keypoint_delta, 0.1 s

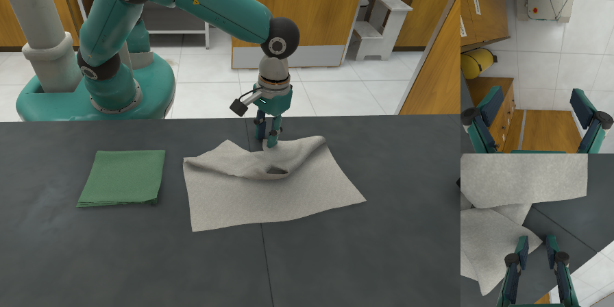R 93 454 540, 0 100 0, -66 0 75, 27. L 17 260 932, 0 100 0, -5 0 100, 96. Camera 1350, 1 69 73, 100 -2 0

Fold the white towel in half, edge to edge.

R501503499496501505504501495 L500500500
